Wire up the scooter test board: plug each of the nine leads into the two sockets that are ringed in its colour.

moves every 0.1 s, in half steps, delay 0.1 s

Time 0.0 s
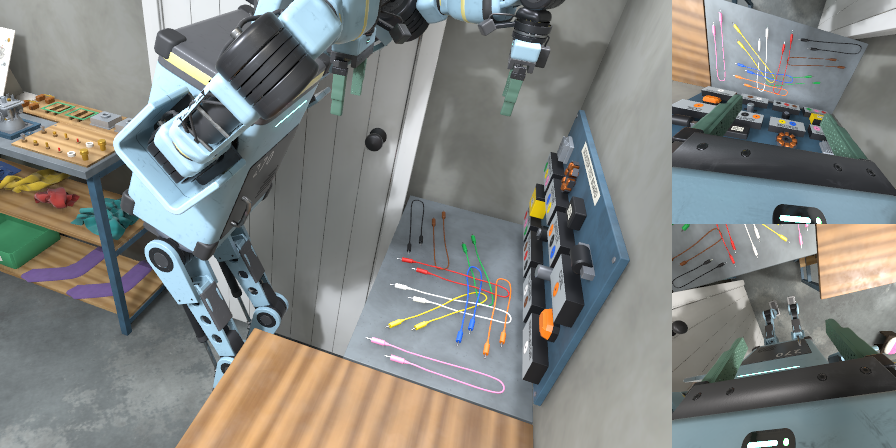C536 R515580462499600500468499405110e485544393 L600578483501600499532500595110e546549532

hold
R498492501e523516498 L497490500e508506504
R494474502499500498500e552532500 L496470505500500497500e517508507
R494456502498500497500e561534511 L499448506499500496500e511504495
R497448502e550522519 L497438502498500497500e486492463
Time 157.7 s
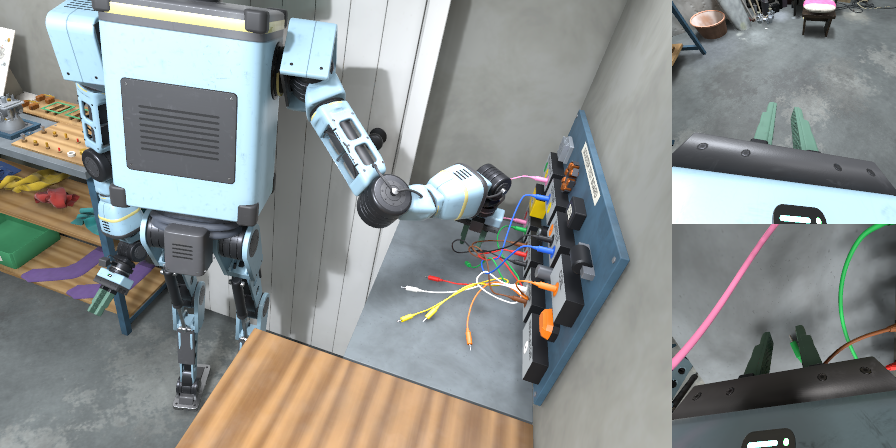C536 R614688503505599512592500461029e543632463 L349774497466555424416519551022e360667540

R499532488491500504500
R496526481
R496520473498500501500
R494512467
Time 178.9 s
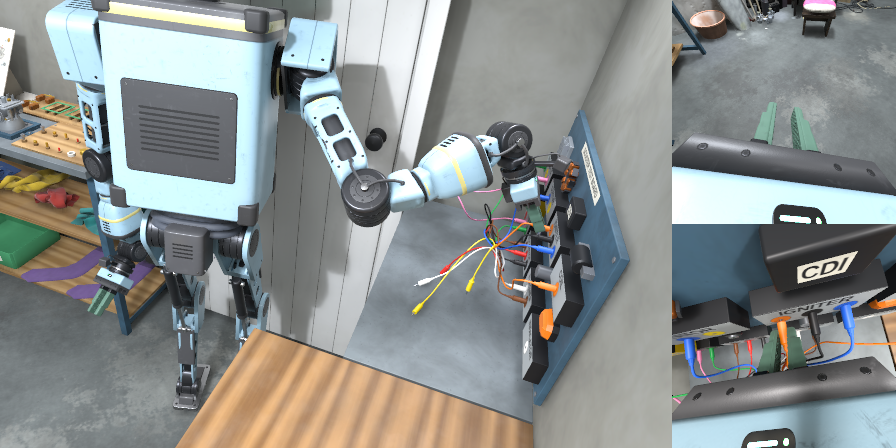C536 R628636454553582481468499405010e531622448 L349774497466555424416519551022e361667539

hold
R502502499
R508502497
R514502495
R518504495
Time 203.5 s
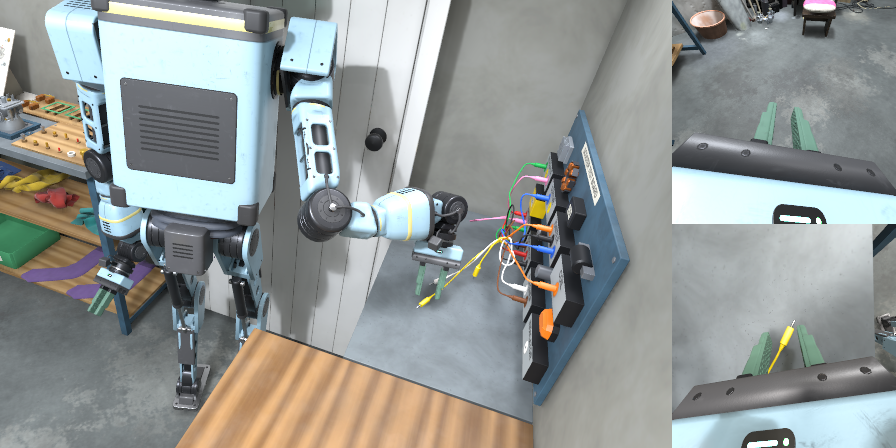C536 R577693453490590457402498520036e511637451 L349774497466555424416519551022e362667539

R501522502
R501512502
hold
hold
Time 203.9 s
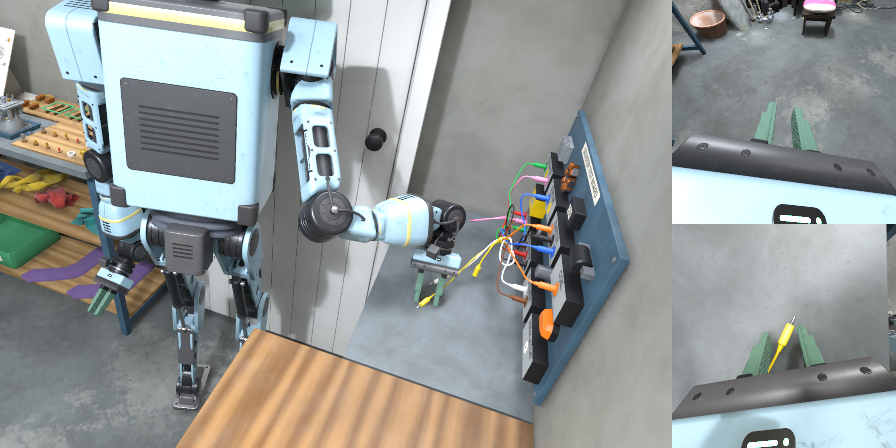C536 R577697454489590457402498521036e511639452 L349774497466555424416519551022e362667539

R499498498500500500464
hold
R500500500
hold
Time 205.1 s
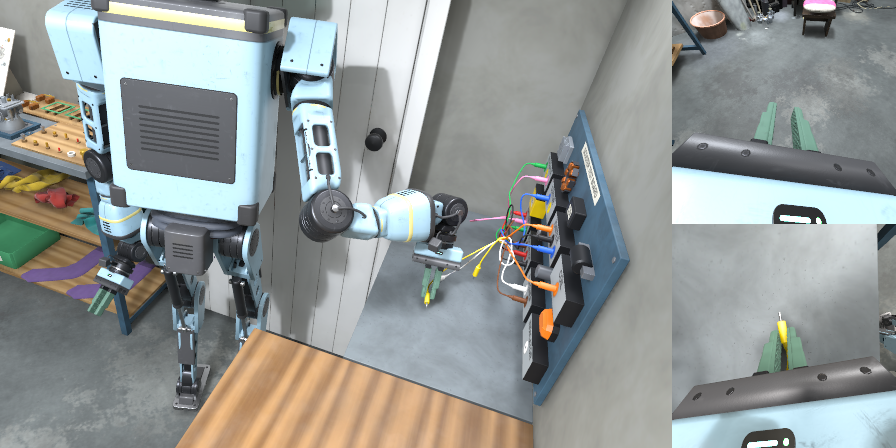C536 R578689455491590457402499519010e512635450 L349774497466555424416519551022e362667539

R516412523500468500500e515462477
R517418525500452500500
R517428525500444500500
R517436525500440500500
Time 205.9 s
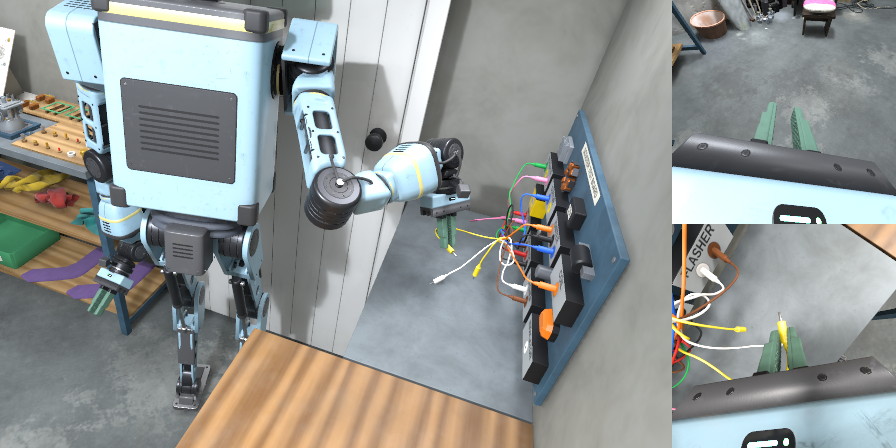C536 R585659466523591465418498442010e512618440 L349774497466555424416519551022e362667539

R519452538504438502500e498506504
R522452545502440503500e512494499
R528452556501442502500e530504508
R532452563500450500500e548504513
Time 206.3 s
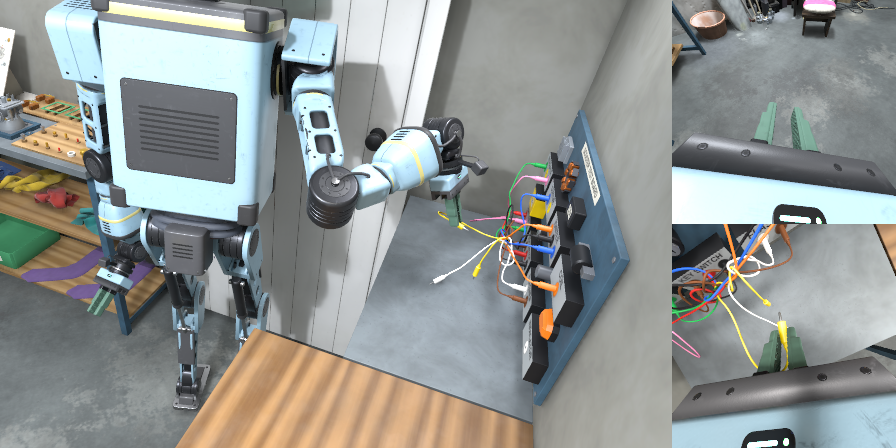C536 R590648476534592480452499412010e515619441 L349774497466555424416519551022e362667539

R537452574498466497500
R542456580498484494500
R547464587496494491500
R551470589495498486500
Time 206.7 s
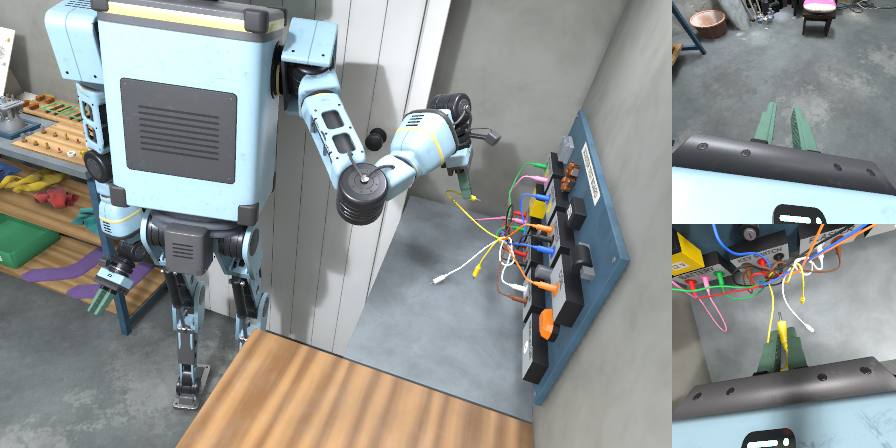C536 R599639494541590485468498405010e532617446 L349774497466555424416519551022e362667538

R556476586496500483500
R559480583496500483500
R564486580495500486500e581474556
R570490578496500488500e576472559
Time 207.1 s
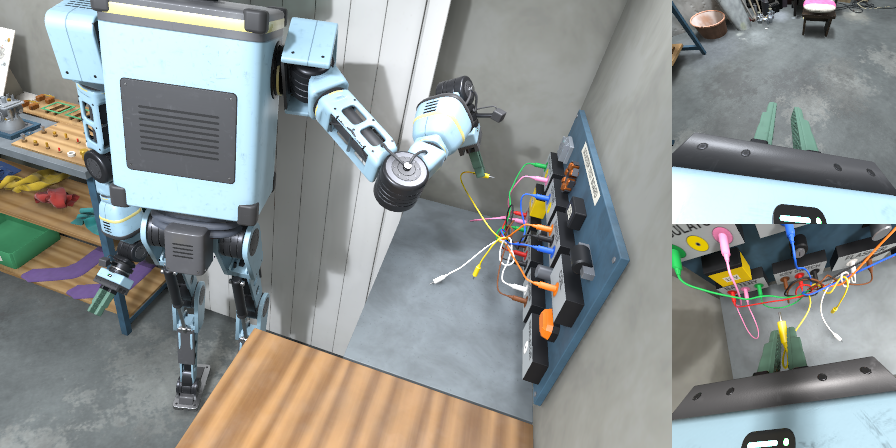C536 R613634512551584481468498405010e552612458 L349774497466555424416519551022e362667539

R576496569e566474559
R583498559
R590504534
R594508512e530496542
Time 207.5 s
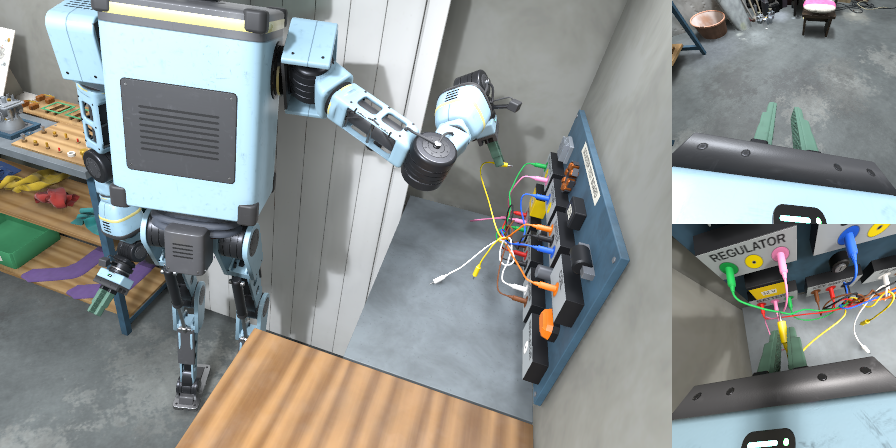C536 R631634524553583480467498405010e565607471 L349774497466555424416519551022e361667539

R584508494500500497500e520508535
R567508484
R549504483
R531504488
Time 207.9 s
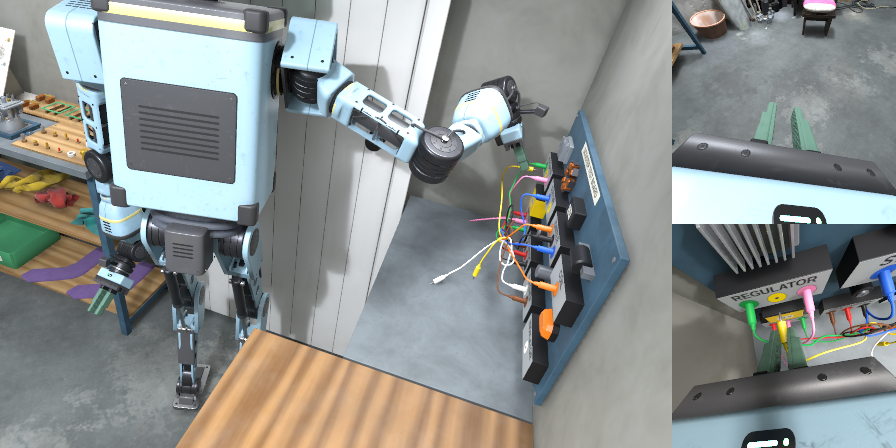C536 R646636522553582480467498406010e568608476 L349774497466555424416519551022e362667538

hold
R503500498
hold
hold
hold
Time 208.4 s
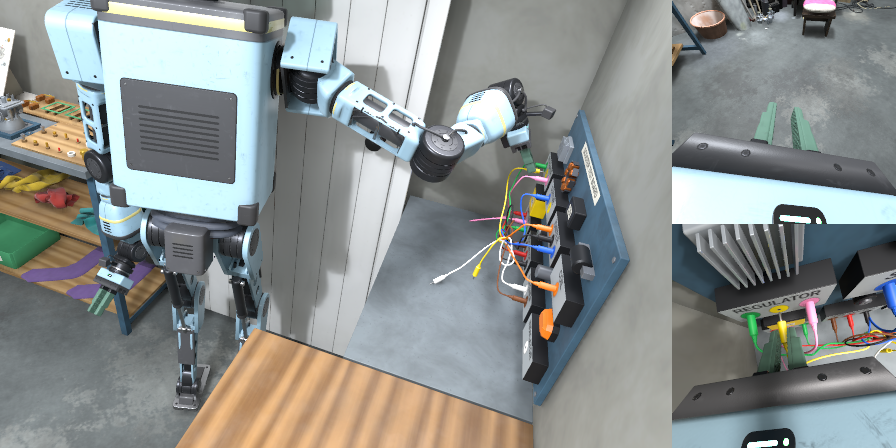C536 R648636522554582480467499405010e568608477 L349774497466555424416519551022e362667538

R503502498500500503500
R509502496
R512502496
R510500498
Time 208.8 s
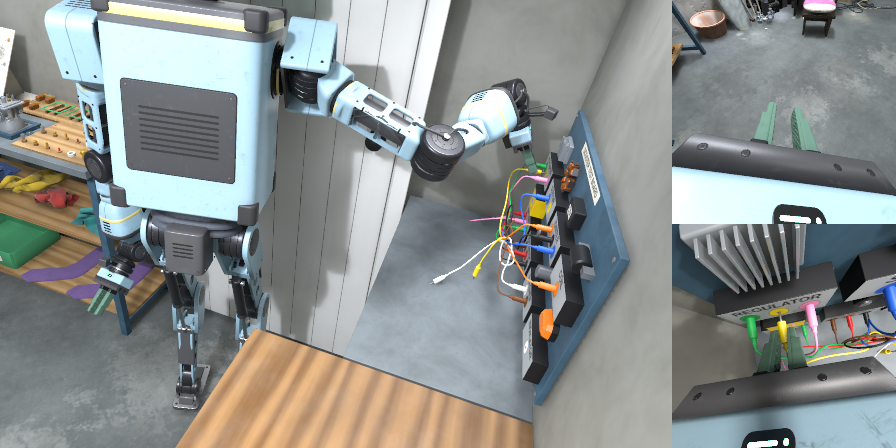C536 R649636521552583480468498405010e569607478 L349774497466555424416519551022e362667538

R509500496
R511500495
R515500494
R515500494
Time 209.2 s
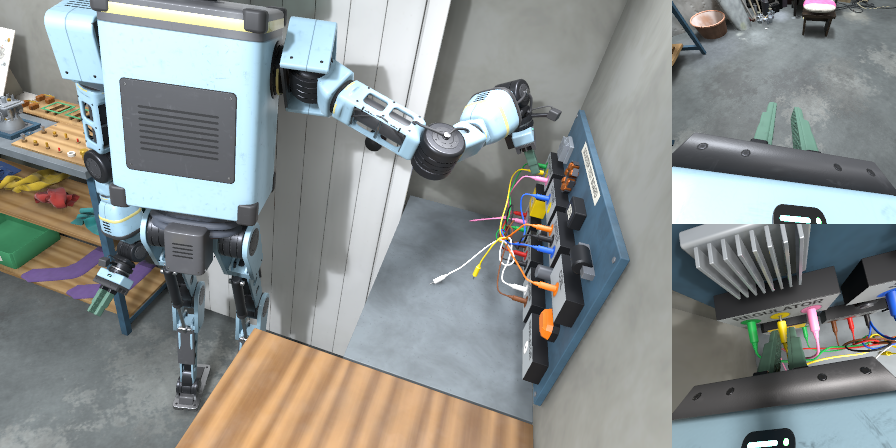C536 R651636521552583480468498405010e569607478 L349774497466555424416519551022e362667538

R515500494
R519500492499500498500
R523500491
R525502490500500497500
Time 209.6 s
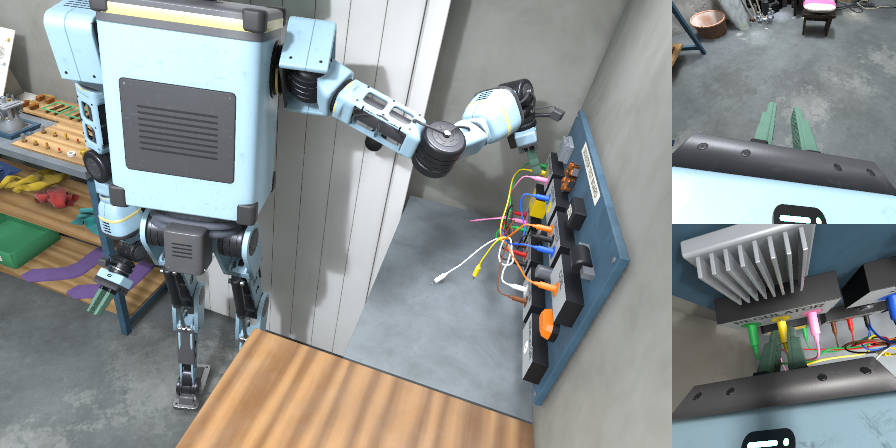C536 R652636520550584481468497405010e570606480 L348774497466555424416519551022e362667538

R523502491
R527504490499500496500
R504504499500500500500
hold
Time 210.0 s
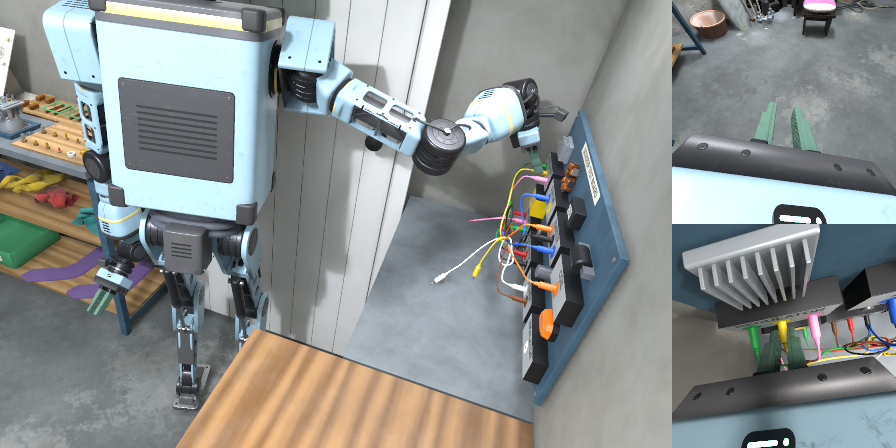C536 R652636520549585482468498405010e570606480 L348774497466555424416519551022e362667538

hold
hold
hold
R502506499
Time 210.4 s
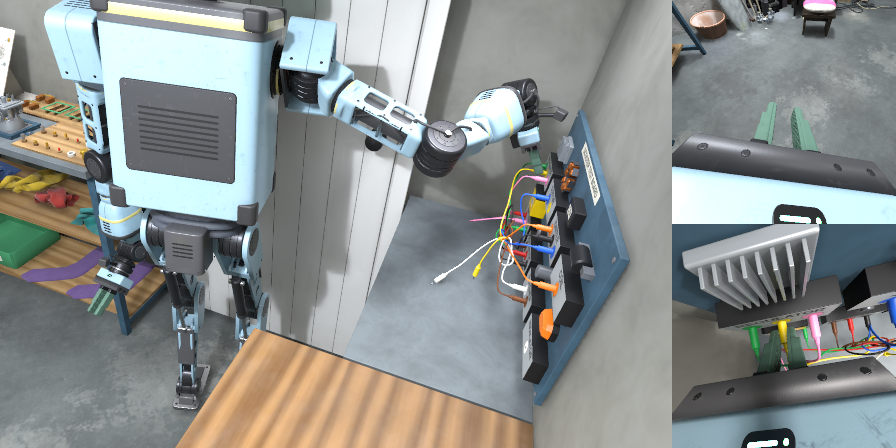C536 R652636520549585481468498405010e570606480 L349774497466555424416519551022e362667538

R497506500
hold
hold
R500500500500500500500
hold
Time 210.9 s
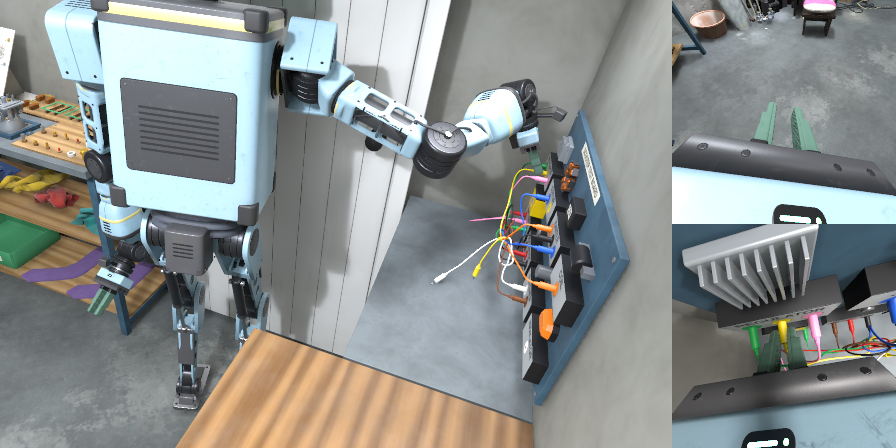C536 R652636520550584481468498405010e570607479 L349774497466555424416519551022e362667538

hold
hold
R498500501500500500511
hold
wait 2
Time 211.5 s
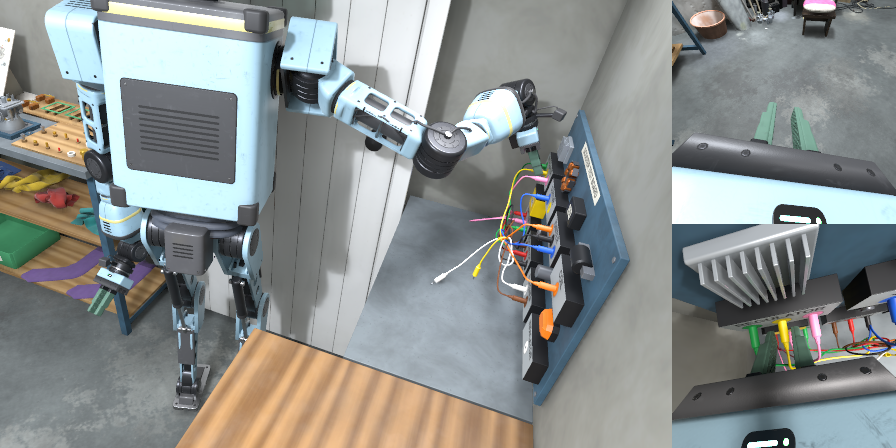C536 R652636520550584481468498405021e570607480 L349774497466555424416519551022e362667538

hold
R491490501501500502500
R476478505
R447468505499500498500
R418464502498498497500
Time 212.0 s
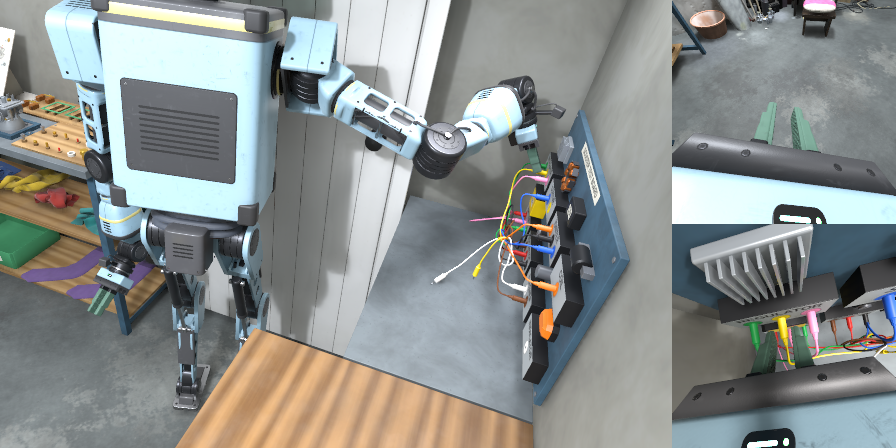C536 R648633521550585482468498405021e569608478 L349774497466555424416519551022e362667538

R403476490499480496500e455524439
R400496480499456496500
R412510472500438500500
R426518471500426503507
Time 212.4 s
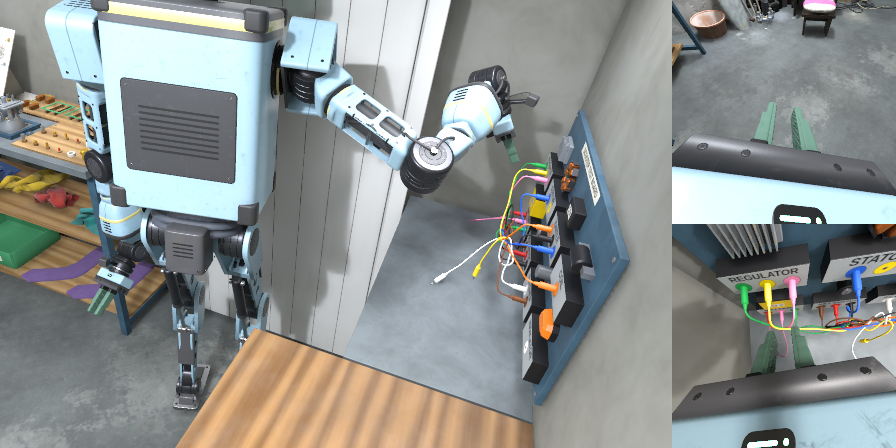C536 R627629519555583493490498401021e555615462 L349774497466555424416519551022e362667538

R442522473500422503500
R449522473500420503500
R454520473498420504500
R459520473498420504500e447512474
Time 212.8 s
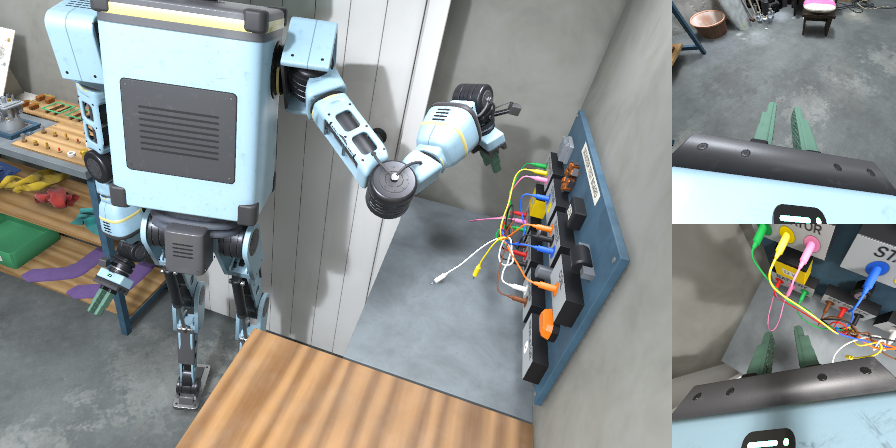C536 R615633513548584524547499412028e537620450 L349774497466555424416519551022e362667538

R464520474500420503500e467524494
R467520474500420503500e483516500
R468522476498420501500
R470522475498420501500
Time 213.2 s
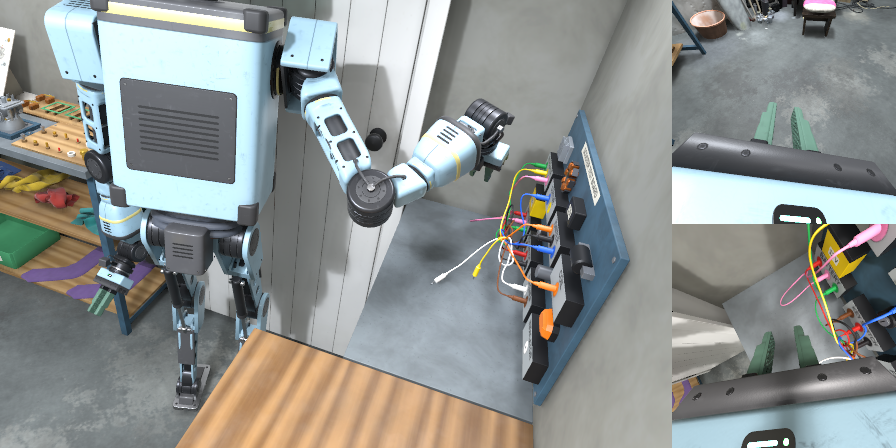C536 R607638507523585547589501454028e532622449 L349774497466555424416519551022e362667538

R470522475498420501500
R472524474496420501500
R472524474489422498500
R473524472480422497500
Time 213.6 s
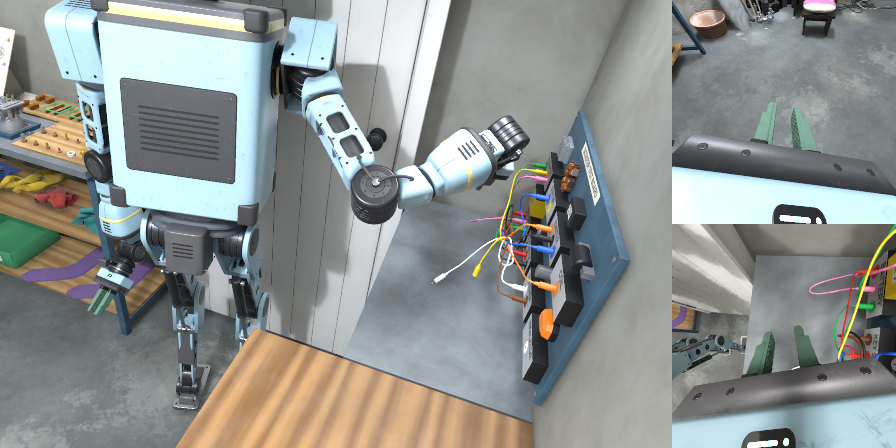C536 R600642501492586550599502512028e537618449 L349774497466555424416519551022e362667538

R474524474474424491500
R476526473470426485500
R476526473468430476500
R478526472468432469500
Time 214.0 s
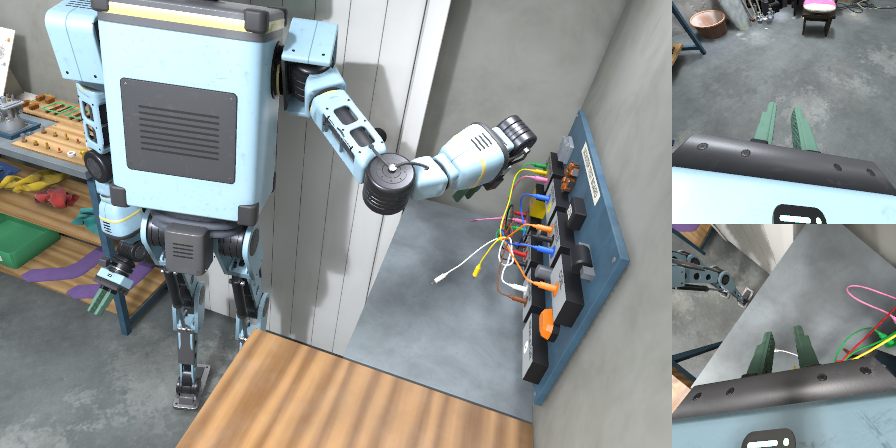C536 R595648495478595523577502564028e540611448 L349774497466555424416519551022e362667538

R478528472469436463500
R478530472472440456500e442518477
R481532469474446450500e415544477
R483534468478450442500e387538472
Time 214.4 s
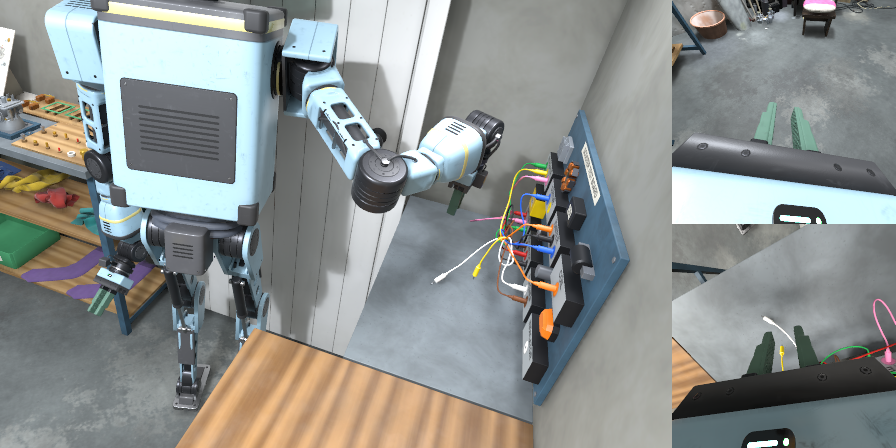C536 R590654489504600496539502592028e527614442 L349774497466555424416519551022e362667538

R486538466482456437500e359528474
R488542462485464434500e335534489
R495550462489476432500e328552516
R506558459493486431500e333570547
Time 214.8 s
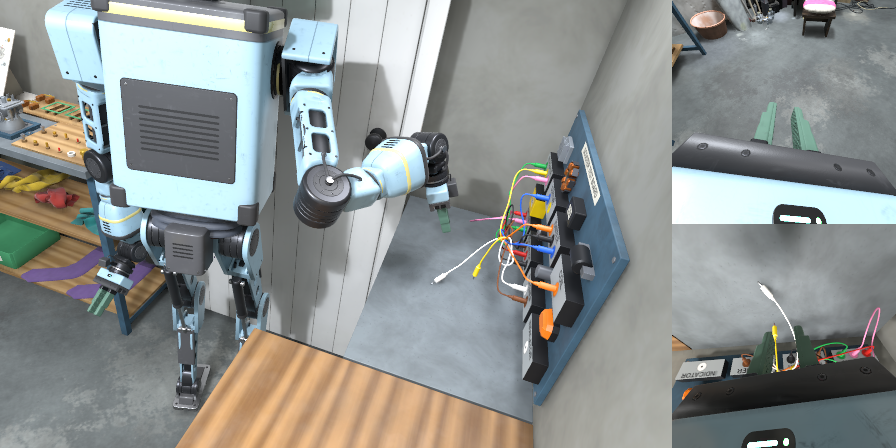C536 R587663481551585492511503599028e493622440 L349774497466555424416519551022e362667538

R521566461495494445500e389562554
R541576461497498461500e457548540
R547568469498500477500e505536524
R542548480e524526513
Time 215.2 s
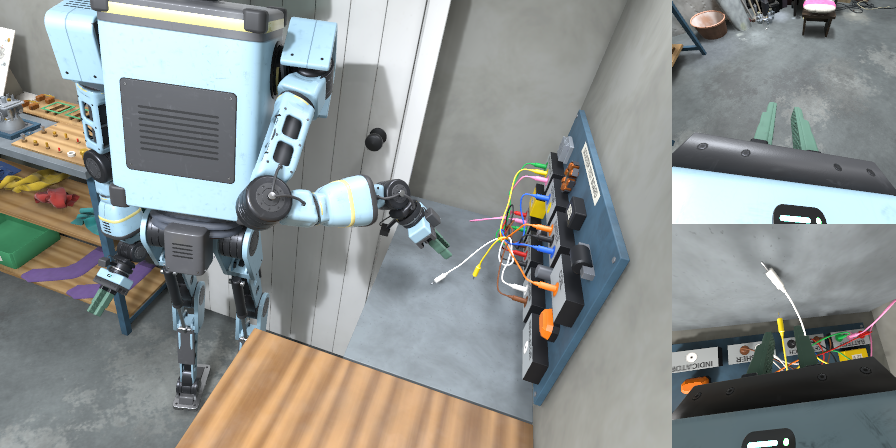C536 R593678474579561493507503600028e480633449 L349774497466555424416519551022e363667538

R526524489e523514505
R511508495e511506502
hold
hold
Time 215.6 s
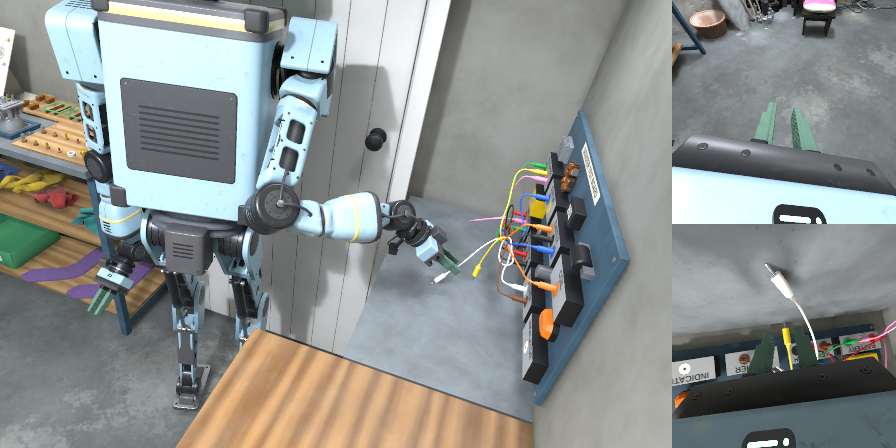C536 R597683472580560493507503600028e483635449 L349774497466555424416519551022e363667538

R500500500
hold
R504500499500500500497
R519502499503500498500
R537502496504500495500
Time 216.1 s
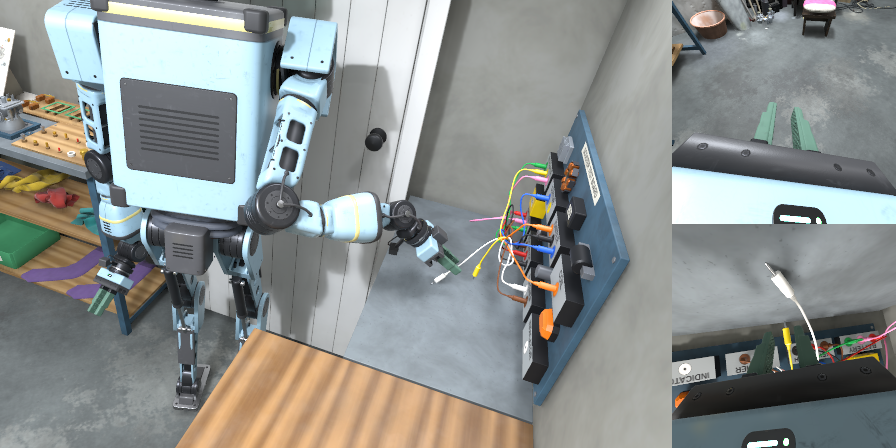C536 R598683472580559493507503600025e484635449 L349774497466555424416519551022e363667538

R548504495504500495500
R549502497
R538502498502500499500
R525500497e520506503
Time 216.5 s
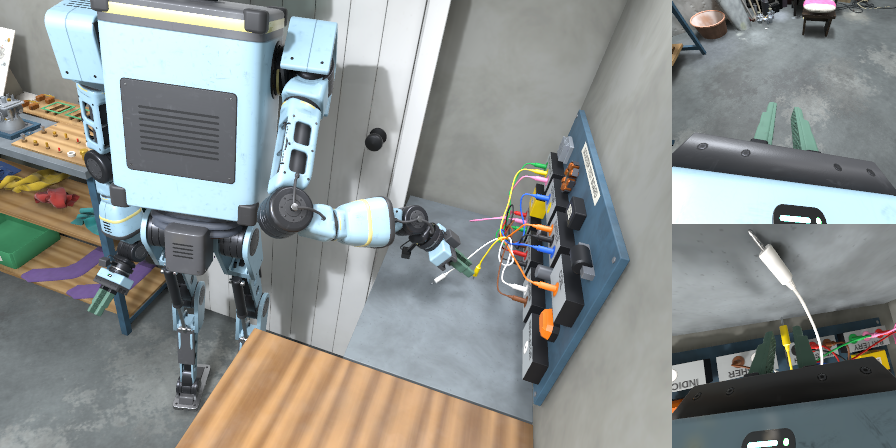C536 R608683471582557494507500600025e493636449 L349774497466555424416519551022e363667538

R512500499e508506504
hold
hold
R499500498500500500475
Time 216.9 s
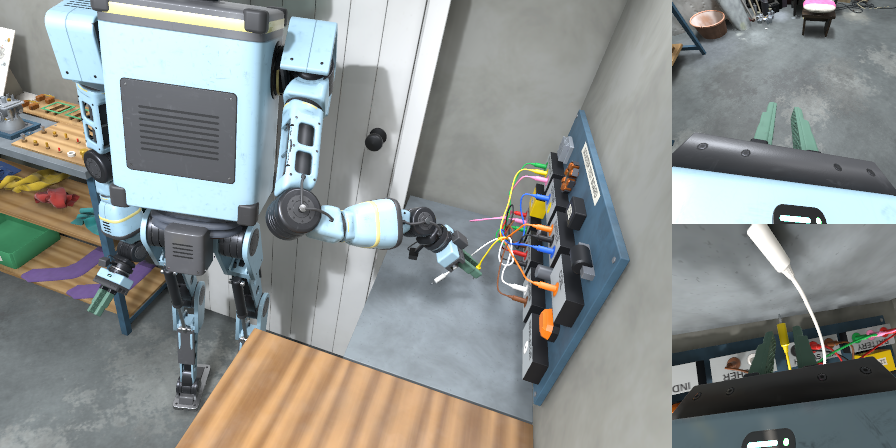C536 R610683471582557494507500600025e494637450 L349774497466555424416519551022e362667538

hold
hold
hold
hold
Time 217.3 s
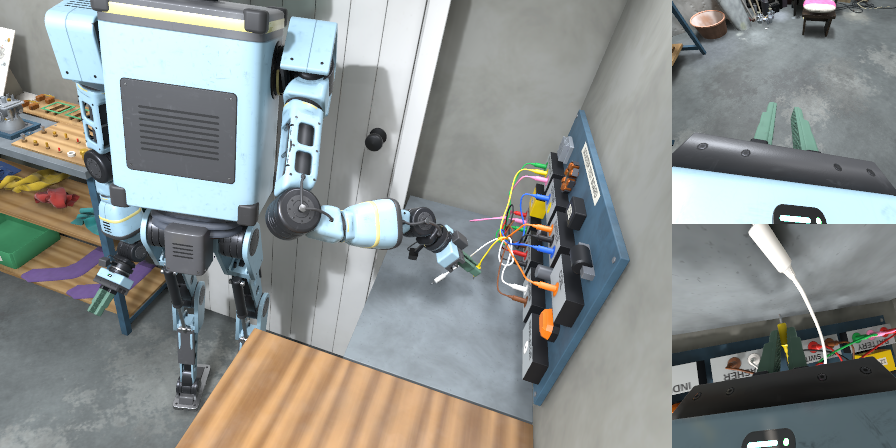C536 R610683471582557494507500600010e494637449 L349774497466555424416519551022e362667538

hold
R485492503
R469480507501500502500
R454464511501500512500
R449452511502500523500e494440460
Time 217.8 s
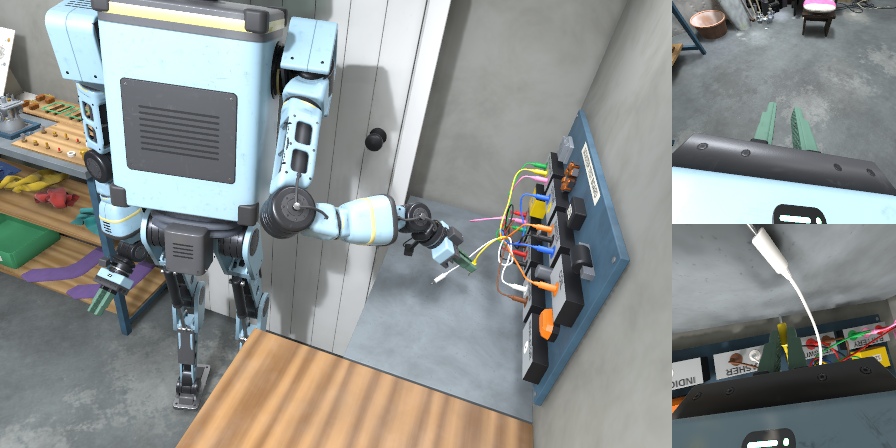C536 R604679472580560494507500600010e490633447 L349774497466555424416519551022e362667538

R459450512504504537500e521442461
R471454511506510547500e550462474
R481462511507518551500e567498497 Le498500501
R487466509507526549500e575532520
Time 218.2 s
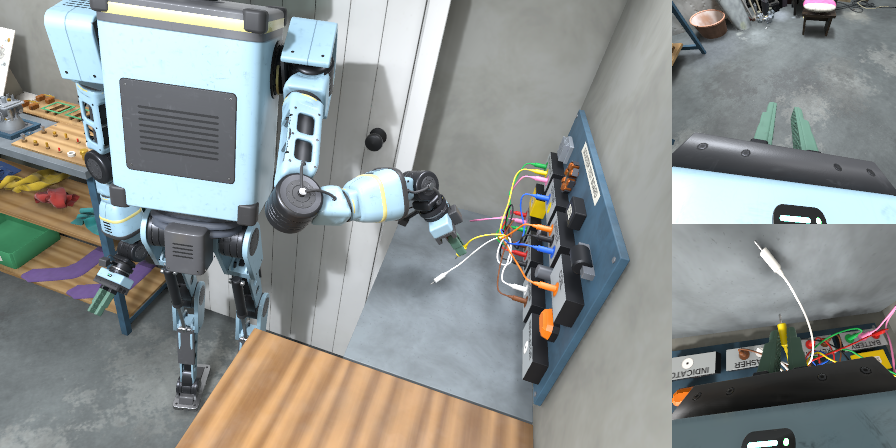C536 R597669474557582492515499599010e498625442 L349774497466555424416519551022e363667538

R491470509511534544500e581536528
R495472506513538540500e583514520
R496474505514540537500e582492513
R496476505515542536500e575482509
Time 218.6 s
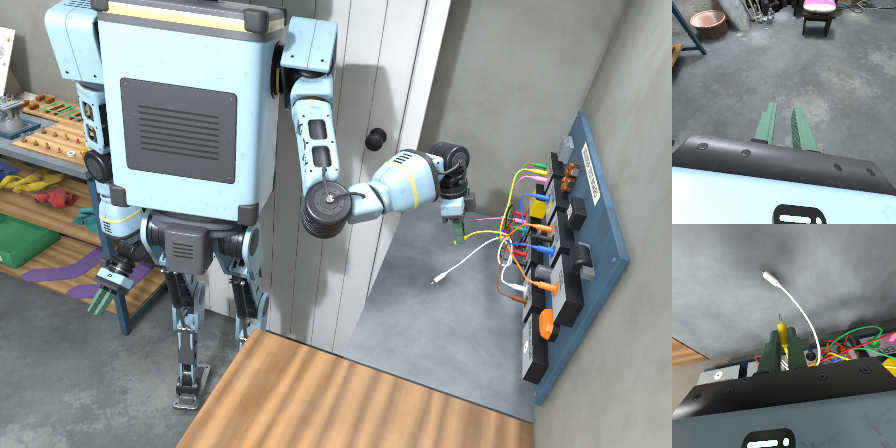C536 R595663475527596489542499591010e515629446 L349774497466555424416519551022e362667538

R499478506517544532500e564486511
R501478504520544528500e552482508
R501478504520546525500e540472498
R501480504521546522500e529464492
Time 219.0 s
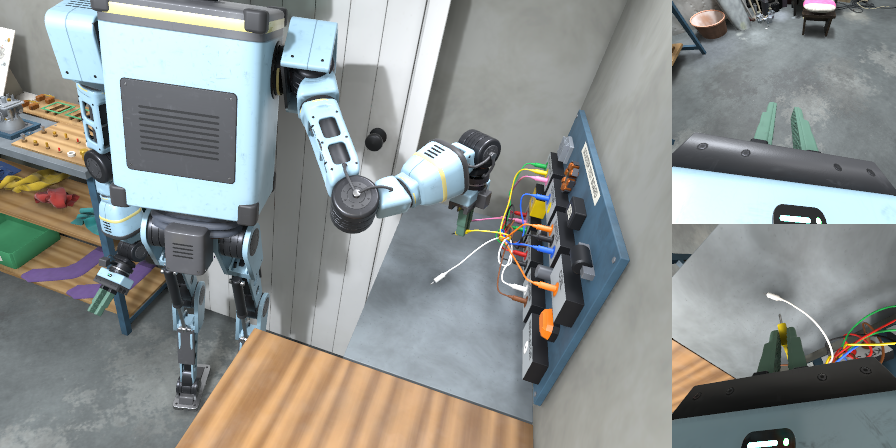C536 R595658476503600497570500571010e527624447 L349774497466555424416519551022e363667538

R503480505524546520500e520480498
R503480505526546516500e512488499
R505482504525548512500e504488495
R505482504524550510500
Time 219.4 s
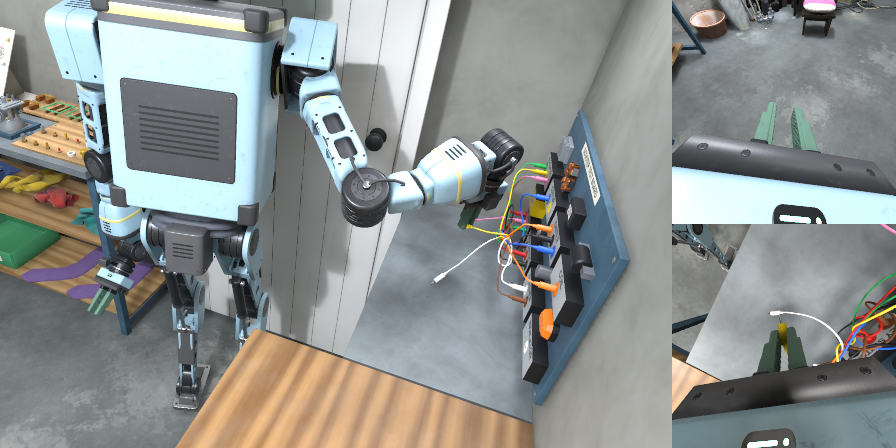C536 R596653477493598517591499542010e529620446 L349774497466555424416519551022e362667538

R506482505523550508500
R508484504523550505500e487514502
R509484506524550503500e480514499
R508484504523552501500
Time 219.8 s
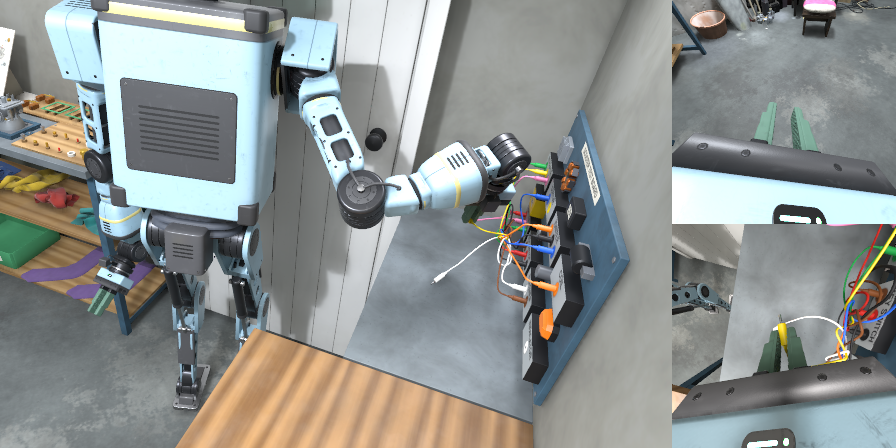C536 R598650479499594535600499505010e527623447 L349774497466555424416519551022e362667538

R509484506522552499500
R511486505522550497500
R511486505520550493500
R512486504519552492500
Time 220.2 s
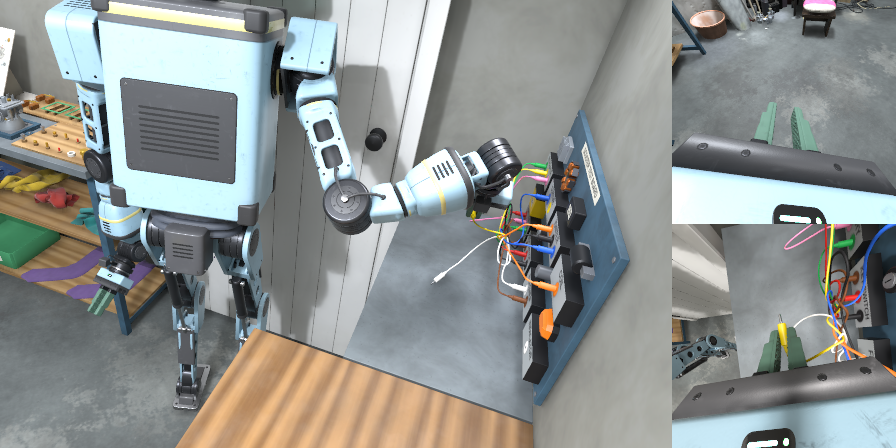C536 R600646480517587547594499466010e521630449 L349774497466555424416519551022e362667539

R513486505517554490500
R513486505516552491500
R516486506513554491500e475542527
R516488506510554490500
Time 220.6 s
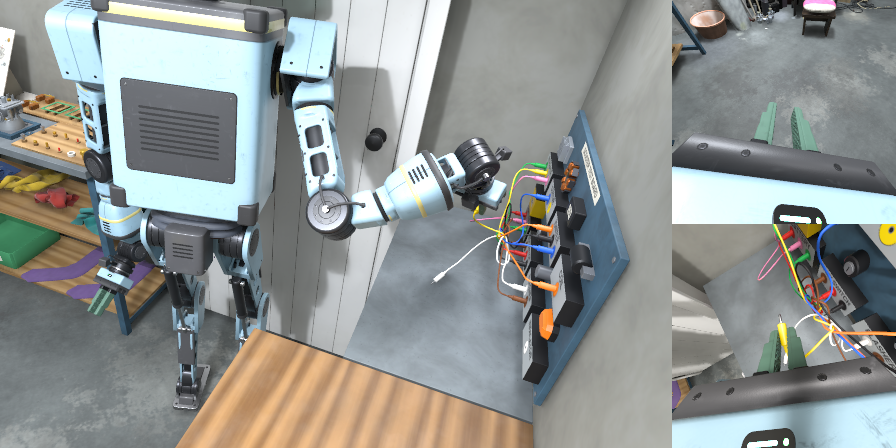C536 R603643481542579544573499431010e514639453 L349774497466555424416519551022e362667538

R518488505507554490500
R518486505506554491500
R521486505504556492500
R523488505504556495500
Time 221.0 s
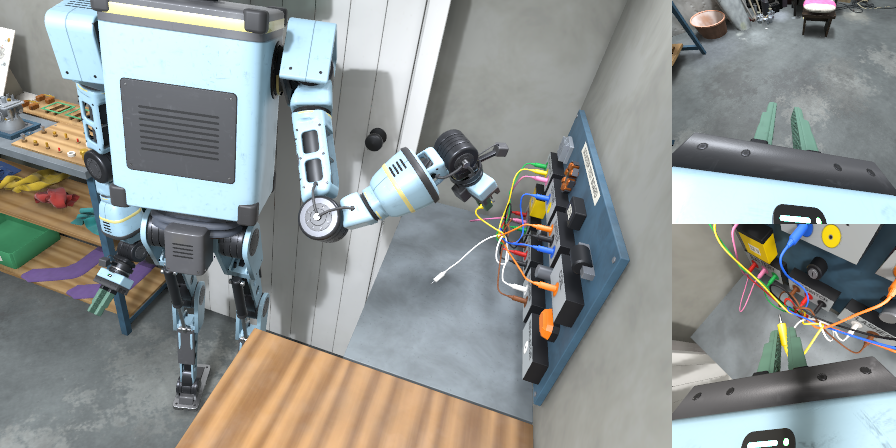C536 R607641482563574525538499408010e512645459 L349774497466555424416519551022e362667538

R525488504502556496500e532518531
R527488503500556500500e547514533
R531488503499556506500
R537488501500554510500
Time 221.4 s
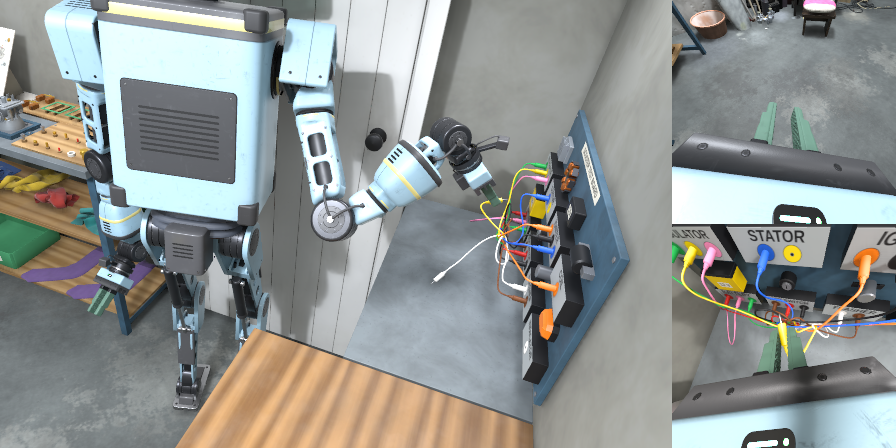C536 R614638483567574497497499400010e522647465 L349774497466555424416519551022e362667538

R547490497503548518500
R554490494506540523500
R559492490507524520500
R560498487504508512500
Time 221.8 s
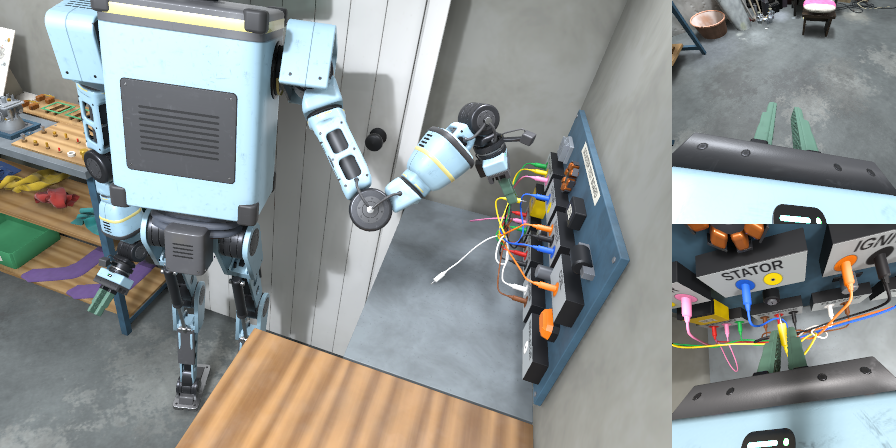C536 R625636482553583481468499405010e541640470 L349774497466555424416519551022e362667538

R544500486502502506500
R529500489
R514500495
hold
